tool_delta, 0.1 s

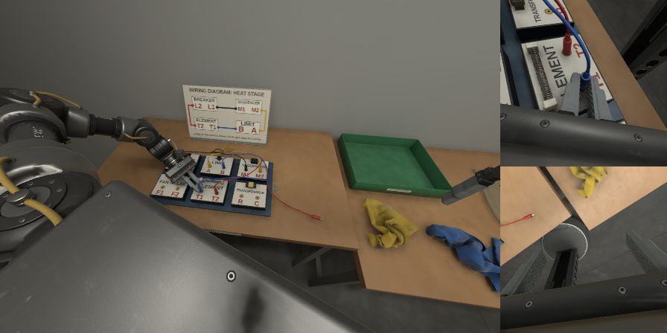R 450 301 123, 0 100 0, 88 0 -47, 110. L -206 576 338, 65 56 -51, -61 0 -79, 12. Base. Head 28 53. Camera 641, 0 79 61, 100 0 0

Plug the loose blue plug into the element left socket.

R501500500500500500500 L491501505500499500489 B500500500 E499500
